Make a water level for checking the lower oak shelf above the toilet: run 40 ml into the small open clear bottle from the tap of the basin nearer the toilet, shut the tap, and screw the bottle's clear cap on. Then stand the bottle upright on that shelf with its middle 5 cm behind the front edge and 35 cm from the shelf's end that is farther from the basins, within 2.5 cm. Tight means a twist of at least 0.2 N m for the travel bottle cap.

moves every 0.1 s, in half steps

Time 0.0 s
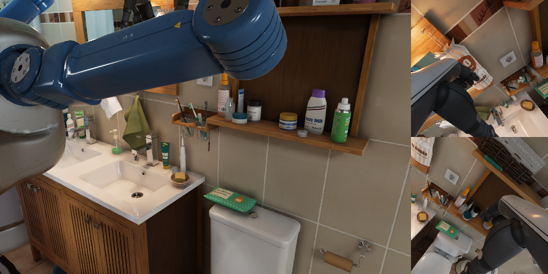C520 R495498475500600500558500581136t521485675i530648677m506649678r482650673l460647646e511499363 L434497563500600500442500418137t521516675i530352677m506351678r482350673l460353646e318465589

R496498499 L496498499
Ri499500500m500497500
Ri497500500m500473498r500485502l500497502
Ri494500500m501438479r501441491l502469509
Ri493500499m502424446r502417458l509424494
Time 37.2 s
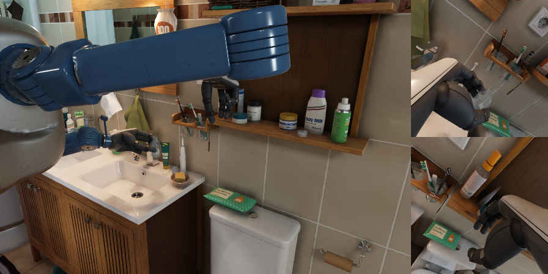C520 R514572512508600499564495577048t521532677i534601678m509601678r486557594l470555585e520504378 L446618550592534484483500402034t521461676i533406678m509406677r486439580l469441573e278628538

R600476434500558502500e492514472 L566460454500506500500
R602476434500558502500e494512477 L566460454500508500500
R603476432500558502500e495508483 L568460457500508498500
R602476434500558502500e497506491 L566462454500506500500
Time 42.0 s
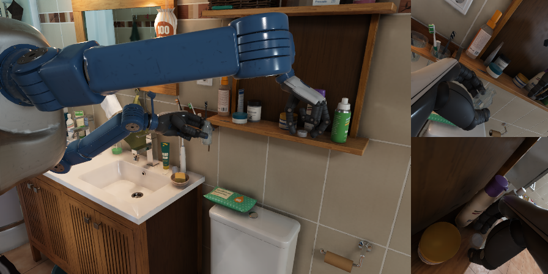C520 R589579493500600500595500469048t521532676i534601678m509602678r486557594l470555585e524506393 L502589513588534468466500406034t521461676i533406678m509406677r486439580l469441573e346625536

hold
Rt500503500i500497500m500497500
Rt500507500i500493500m500493500
R496496499t500510500i500490500m500491500
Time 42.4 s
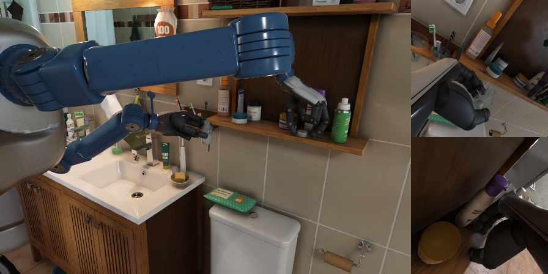C520 R588579492500600500595500469045t521533676i534599678m509600678r486557594l470555585e524506393 L502589513588534468466500406034t521461676i533406678m509406677r486439580l469441573e346625536

Rt500511500i500489500m500490500
Rt500510500i500495500m500490500
Rt500498500i500499500m500495500
Rt500504499i499497499m500499499r500500499l501500499
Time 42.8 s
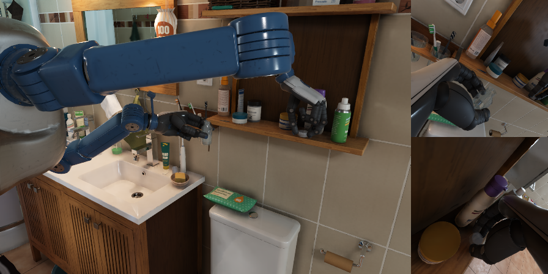C520 R588579492500600500595500469027t521541677i534590678m509590679r486557594l470555585e524505393 L502589513588534468466500406034t521461676i533406678m509406677r486439580l469441573e346625536

Rt501511496i499494498m500497497r500500496l501500496
hold
R496496497r500500496l501501496
Rt501511498i499493499m500494499r500500496l501501496
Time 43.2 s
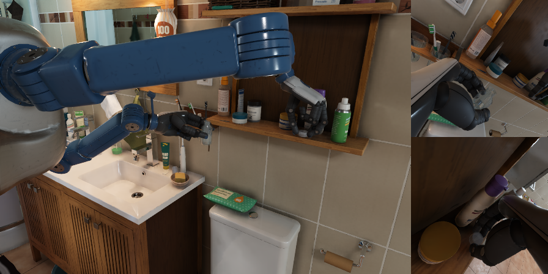C520 R588579492500600500595500469026t522543676i534590678m509590677r486557590l470556581e524506393 L502589513588534468466500406034t521461676i533406678m509406677r486439580l469441573e346625536

Rr500500496
Rm500494498r500501496l500501497
Rt501512497i499493498r500501496l500501497
Rt501513497r499501496l500501497
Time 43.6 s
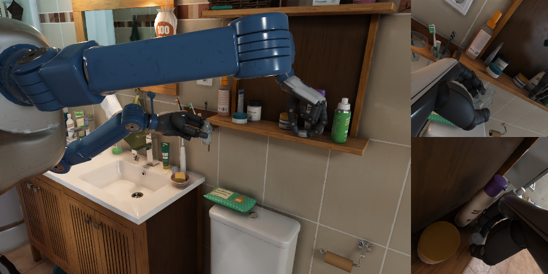C520 R588579492500600500595500469026t522542677i534589678m509590678r487557584l470557576e523506393 L502589512588534468466500406034t521461676i533406678m509406677r486439580l469441573e346625536

Rr499501496l500501497 Lt503478494i499510497m499511496
Rt501514496
Ri499493498r500502498l500501498
R494488499
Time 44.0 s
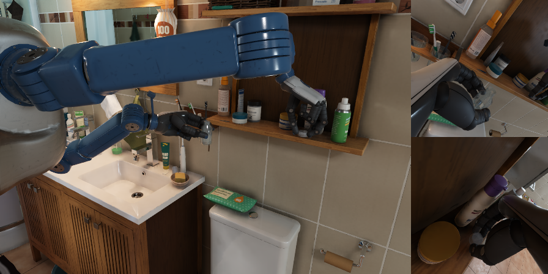C520 R588579492500600500595500469025t521543676i534589678m509590678r486558581l469558573e524506393 L502589513588534468466500406034t521461676i534406677m508406677r486439580l469441573e346625536

R494474497m499494498r500502499l500501499
R483460491500494500500
R463450478500484500500t501515496i498492497r499502499
R441448464500474500500
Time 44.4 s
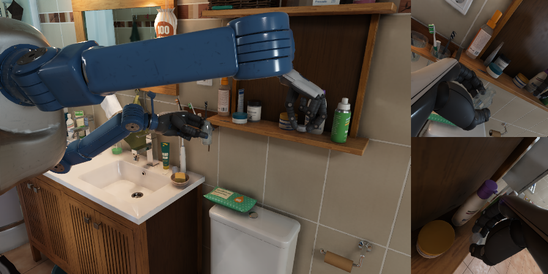C520 R585572490500600500597500474025t521543676i534589678m508590678r486561580l469560572e522506388 L502589513588534468465500406034t521461676i534406677m508406677r486439580l469441573e346625536

R423456453502464500500m500493498
R412466455502450500500
R408472466500436502500
R417480484500424502500
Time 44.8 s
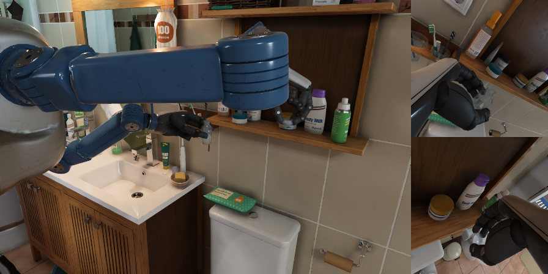C520 R568564481501600500600499510025t521543676i534589678m508590678r485561579l469560572e516515367 L502589512588534468465500406034t521461676i534406677m508406677r486439580l469441573e346625536

R434488505499416504500
R446492517499414504500
R452494520502416502500
R452494518504418503500 Lt501478494
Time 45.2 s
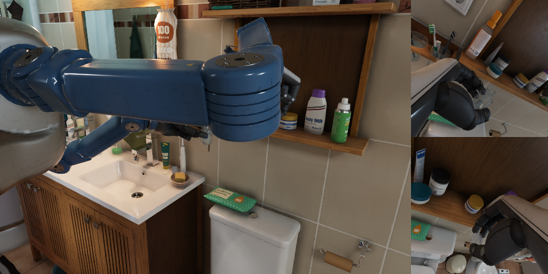C520 R556563484501600498575500566025t521543676i534589678m508590678r485561579l469560572e511522356 L502589513588534468466500406034t521461676i534406677m508406677r486439580l469441573e346625536

R453492516504420503500
R455490517506420503500
R454494519504422503500
R456494519504422503500
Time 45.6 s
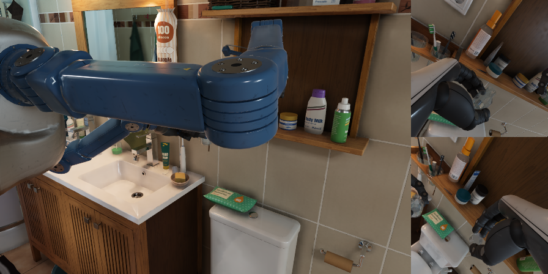C520 R547562488502600499525501597025t521543676i534589678m508590678r485561579l469560572e511523355 L502589512588534468466500406034t521461676i534407677m508406677r486439580l469441573e346625536

R458494519503422505500e519472534 Le504498503
R460496520501422504500
R458494521502412502500
R456494521502410502500
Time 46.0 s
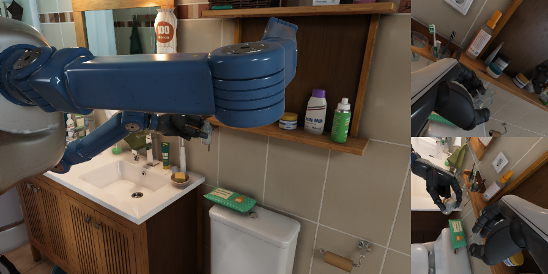C520 R539562492502600500467500594025t521543676i534589678m508590678r485561579l469560572e515516363 L502589513588534468466500406034t521461676i534407677m508406677r486439580l469441573e346625536

R456496521499414504500
R458496521499414504500e532454597
R458498521498414502500e529452604
R456498521498414502500e526458610
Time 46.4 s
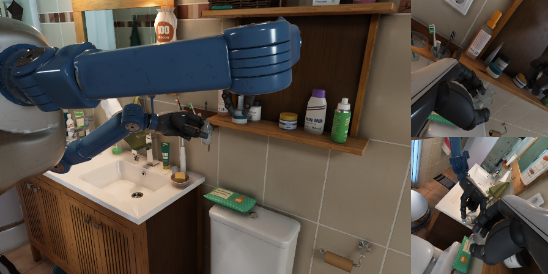C520 R530561496501600501417500556025t521543676i534589678m508590678r485561579l469560572e520508380 L502589513588534468466500406034t521461676i534407677m508406677r486439580l469441573e346625536

R456498521498414502500e523466615
R456500523498414502500e517468614
R454502523496414501500e513472618
R453506525496414499500e509478617
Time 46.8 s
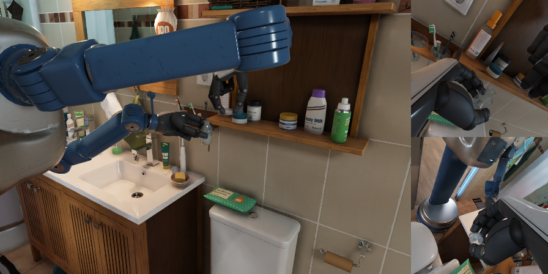C520 R521562501500600502400500495025t521543676i534589678m508590678r485561579l469560572e524501401 L502589513588534468466500406034t521461676i534407677m508406677r486439580l469441573e346625536

R453506525496414499500e503482612
R453508525496412499500e498484607
R453508525498412500500e495486601
R453508527498414498500e492488594
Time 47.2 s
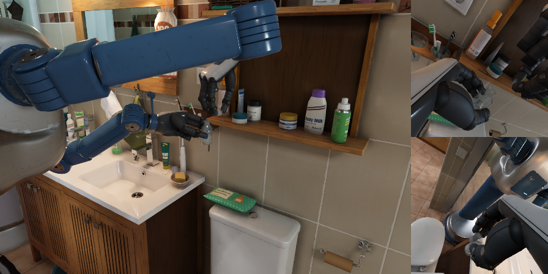C520 R514563505500600502419501442025t521543676i534589678m508590678r485561579l469560572e524498420 L502589513588534468466500406034t521461676i534407677m508406677r486439580l469441573e346625536

R453506525498418498500e483466586
R456508521496422497500e481464576
R464504518496436497500e486480560
R471502513498452500500e490492545
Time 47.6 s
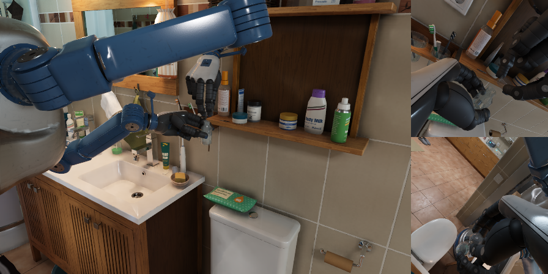C520 R504565511500600501470501405025t521543676i534589678m508590678r485561579l469560572e521492433 L502589513588534468466500406034t521461676i534407677m508406677r486439580l469441573e346625536

R483502507498472500500e493496527
hold
hold
hold
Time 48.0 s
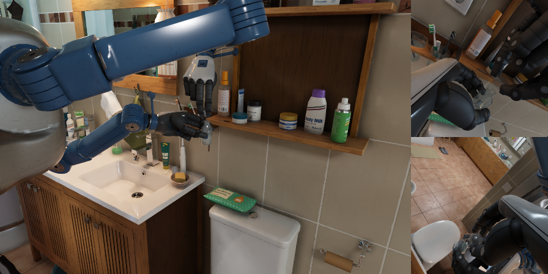C520 R503566511500600500482500402025t521543676i534589678m508590678r485561579l469560572e520491436 L502589512588534468466500406034t521461676i534407677m508406677r486439580l469441573e346625536

hold
hold
R494496501
R494496501i499492498m500493497
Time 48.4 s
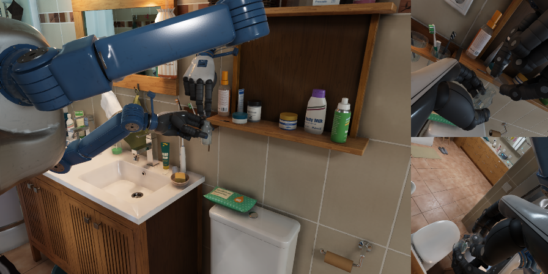C520 R502566512500600500482500402025t521543676i534589678m508590678r485561579l469560572e520491436 L502589513588534468466500406034t521461676i534407677m508406677r486439580l469441573e346625536

hold
R496498499
hold
hold
